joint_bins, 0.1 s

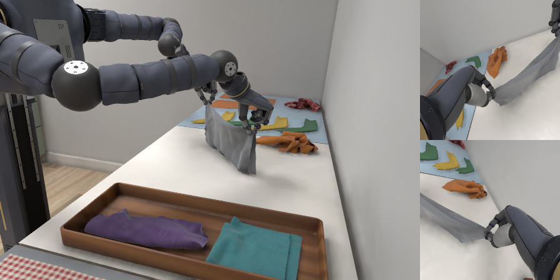R joints 70 7 -66 60 64 -54 2, 675 70 137, 3 13 -99, 71 70 11, 0, tips 16 40 122, 16 56 124, 7 45 63, -10 43 56, -22 42 51. L joints 89 62 -100 132 38 -87 106, 489 256 163, 15 -3 -99, -86 -49 -11, 0, tips 17 -41 123, 16 -55 124, 7 -45 63, -10 -43 56, -22 -42 51. Torso joints 654. Base. Camera 780 -745 401, -25 91 -34, 96 28 4

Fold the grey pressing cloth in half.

127 129 127 133 125 127 133 0 128 128 128 128 128 128 128 128 128 128 128 128 128 128 128 127 133 128 132 127 128 127 0 128 128 128 128 128 128 128 128 128 128 128 128 128 128 128 128 128 128 128
